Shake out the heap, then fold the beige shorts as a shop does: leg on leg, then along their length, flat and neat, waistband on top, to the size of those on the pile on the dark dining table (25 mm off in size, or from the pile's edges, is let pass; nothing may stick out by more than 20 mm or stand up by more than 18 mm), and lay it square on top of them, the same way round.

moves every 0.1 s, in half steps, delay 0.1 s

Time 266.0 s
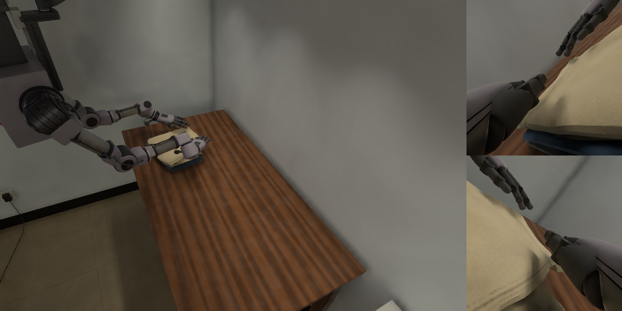C540 R458746551506594533516467593027t554604575i530638602m505654602r480645597l456622585e390691466 L418745599535594501406535500028t556396574i530361601m505347602r480357600l456378585e323694544

R488444484487500501500 L472446482500500514500i500496496r500497496
R482444479487500501500t499501500 L464448478500500514500r500498497
R479444478488500503500t499501500 L459452476500500514500t501500500r500500499
R480456477488500503500t501500500 L462460477499500513500
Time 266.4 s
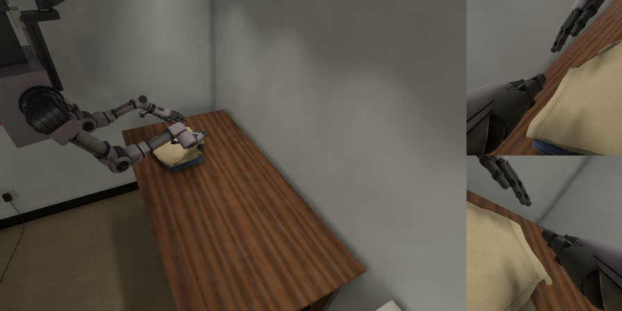C540 R455735547505597525517474595030t555604575i530643597m505654602r480645597l456622585e386693466 L411736595526597501403526500029t556396574i530357597m505347602r480354597l456378585e320696539

R485464481489500502500t501500500 L465470479498500508500r500501501
R491480489t499500500 L480484487499500506500t499500500
Rt499500500
Lt499500500
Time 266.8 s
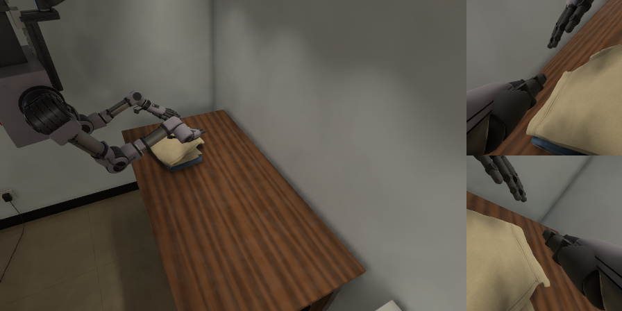C540 R452729543504598520517480596030t555604574i530643597m505654602r480645597l456622585e382694467 L405730591521598500402521499029t556396574i530357597m505347602r480355597l456378585e317698535

hold
R499500498 L497502499
R492502488502498499500 L489504490501500497500
R482508476504496500500 L479506478500502496500
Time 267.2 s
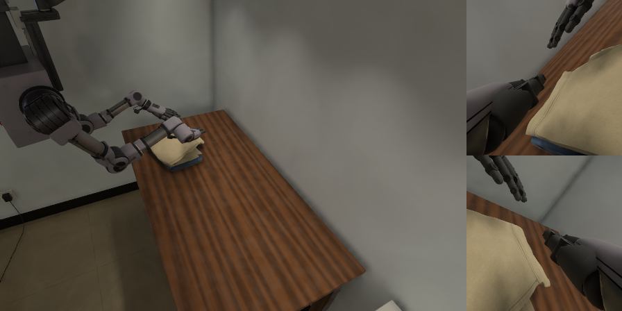C540 R453729543504598520517480596030t555604574i530643597m505654602r480645597l456622585e382694467 L405730591521598500402521500029t555396574i530357597m505347602r480355597l456378585e317698535

R471516459507494500500 L466514462500502493500
R465520449510492501500 L459520455499502491500
R466526446510492501500 L458526453498502489500
R470530453509492499500 L463528460500502488500
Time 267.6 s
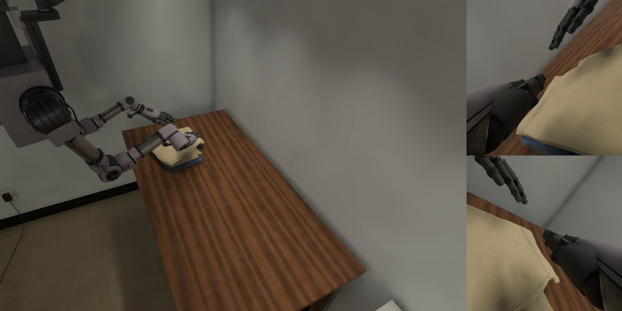C540 R446732534503597526512474596030t555604574i530643597m505654602r480645597l456622585e377698458 L398733583526596500404526501029t555396574i530357597m505347602r480355597l456378585e309702529

R474530460509490499500 L467530467500502488500
R477532465510490501500 L472532471500502488500
R481536467510492501500 L476536473500502488500
R484538472510492501500 L479536478499502491500
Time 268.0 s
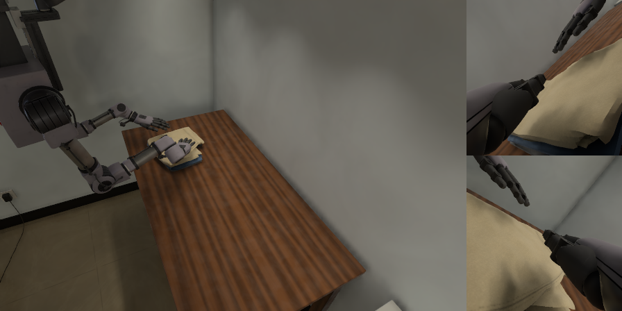C540 R441739526502594533505467594030t555604574i530643597m505654602r480645597l456622585e373702446 L391740576535594500406535502029t556396574i530357597m505347602r480355597l456378585e297704522

R486542478510492501500 L482540483499502491500
R492542484509492499500 L487540487499502491500
R495546489 L492544491
R495550492 L494550494
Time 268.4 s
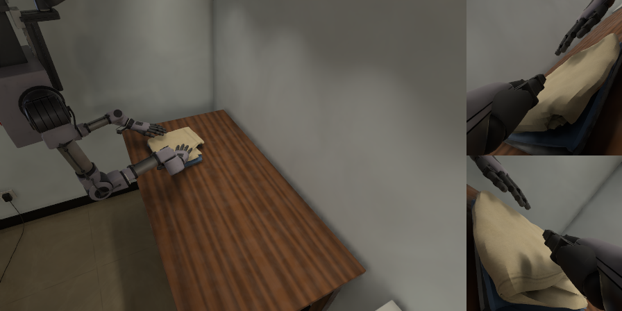C540 R438749521500592539500461592030t555604574i530643597m505654602r480645597l456622585e374703437 L388749572541591498409541503029t556396574i530357597m505347602r480355597l456378585e290704520

R497544495 L498542497
R499532498 L499532498
R502516499 L500516500
R502506499
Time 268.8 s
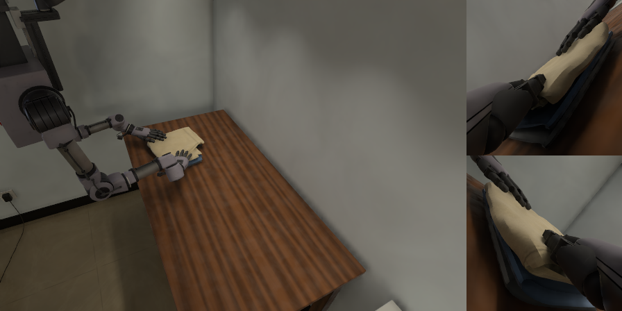C540 R438756521500592539500461592030t555604574i530643597m505654602r480645597l456622585e375703437 L387756572541591498409541503029t555396574i530357597m505347602r480355597l456378585e290704520

hold
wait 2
R500502500 L500504500
R500508500 L499508498
R500512500 L500510500
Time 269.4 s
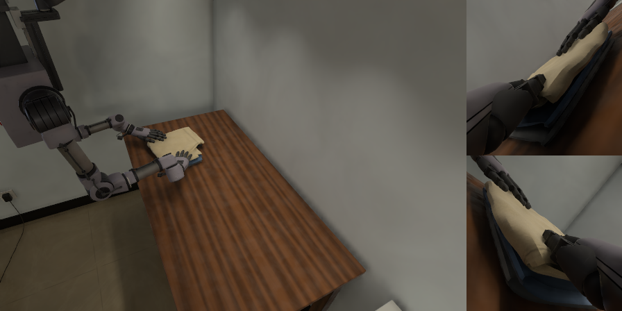C540 R438756521500592539500461592030t555604574i530643597m505654602r480645597l456622585e375703437 L387756572541591498409541503029t555396574i530357597m505347602r480355597l456378585e290704520

R499514498 L500510500
R499514498 L500510500
R499512498m500499500
R499510498 L497510499i500501500
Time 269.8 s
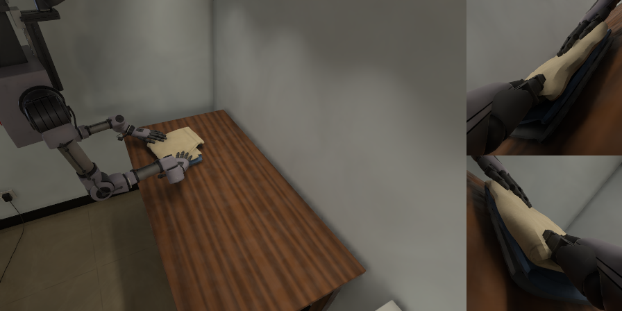C540 R438758521500592540500460592031t555604574i530644596m505655600r480645597l456622585e375703437 L387758572541591498409541503030t555396574i530356596m505346602r480355597l456378585e290704521

R499510498t501500500i500498502m500497502
R498512497m500497503 L497510499r500501501
R498512497i500497502m500497504r500499501 L497512499i500501501
R498512497i500497503m500497505 Li500502502
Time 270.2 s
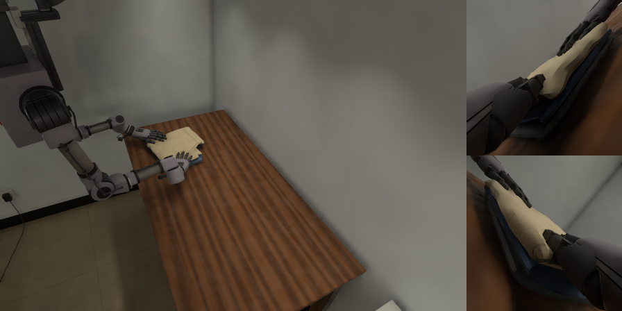C540 R438759521500591541500459591031t556604574i530645595m505655599r480645597l456622585e376703437 L388758572542591498409542503030t555396574i530356595m505346601r480355597l456378585e290704521

R498514497m500496505r500499502 L494512499
Ri499496504m500495505 Lt499500500i500502503
R497514495496500500500i499496505m500495506 L494514499r500501501
Rm500495506 Lt498500500
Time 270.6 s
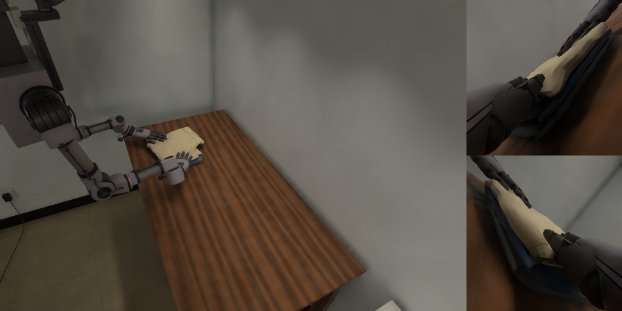C540 R438759521500591541500459591031t556604574i530644595m505655600r480646597l456622585e376703436 L388758572542591498409542503030t555396574i530356595m505346601r480355597l456378585e290704521

R497514495i499496506m500494507r500499501 Lt498499500i500503504m500502502r500501502
Ri499495506r500499500 L494514499t496499501
R497516495r500499501 Lm500502503
R497516495m500494507r500498502 Lt498500501
